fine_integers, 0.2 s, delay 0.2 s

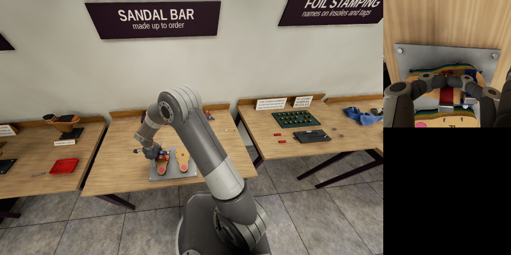R 428 398 884, 0 0 -100, 99 10 0, 0, tips 0 -12 158, 30 121 161, 0 8 160, -30 124 157. Base. Camera 17 155 1701, 65 -1 -76, -1 -100 0
42827,39841,88384,-21046,-23301,39,0,0,-1224,15811,3034,12072,16055,0,812,16030,-3035,12434,15736,0,0,0

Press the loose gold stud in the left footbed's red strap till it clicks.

42664,39679,86326,-21049,-23301,45,0,0,-979,15637,3034,11522,16491,0,369,15765,-3034,11201,16696,1,0,-1
